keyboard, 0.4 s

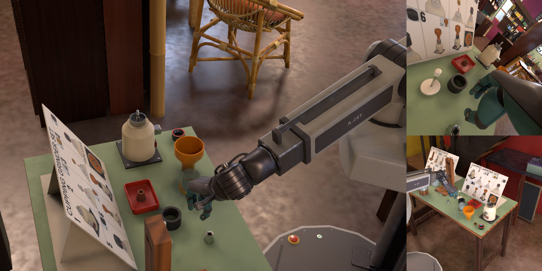R 47 1051 939, -1 100 0, -55 -1 84, 30, tips 15 25 122, 24 70 123, 6 70 123, -8 31 78, -18 32 70. Camera 1132, 4 64 77, 100 -6 0

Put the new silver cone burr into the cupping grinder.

> d39 f12 s26 e5
